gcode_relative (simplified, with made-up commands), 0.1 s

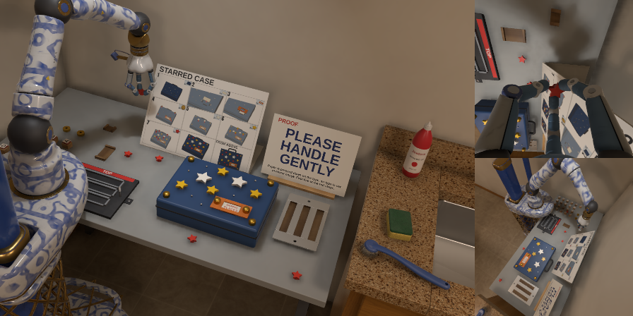R 555 -96 208, 0 1 -100, 87 -49 0, 19, tips 0 -17 146, 15 9 146, -16 9 146. Base. Camera -899 -744 1215, 76 15 -63, 26 -96 9

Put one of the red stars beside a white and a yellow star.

G91 G1 X-20.1 Y-20.6 Z-4.0 A0.1 B0.0 C-1.0 S4.8
